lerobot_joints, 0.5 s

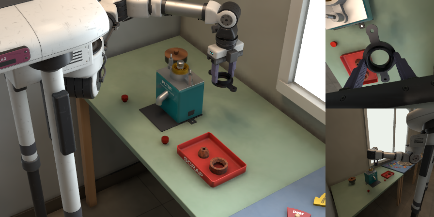R joints -51 96 88 101 84 91 40, 749 1 216, 0 0 -100, 100 -1 0, 57. Torso joints 672. Base. Camera -245 -1120 1212, 44 66 -61, 83 -55 2
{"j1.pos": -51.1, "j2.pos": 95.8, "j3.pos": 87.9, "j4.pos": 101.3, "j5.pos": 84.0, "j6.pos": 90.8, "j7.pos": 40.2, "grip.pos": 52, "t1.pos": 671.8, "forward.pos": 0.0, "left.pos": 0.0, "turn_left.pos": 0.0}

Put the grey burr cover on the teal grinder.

{"j1.pos": -64.3, "j2.pos": 99.0, "j3.pos": 80.1, "j4.pos": 104.6, "j5.pos": 78.7, "j6.pos": 97.1, "j7.pos": 48.6, "grip.pos": 43, "t1.pos": 670.9, "forward.pos": 0.0, "left.pos": -0.1, "turn_left.pos": 0.0}
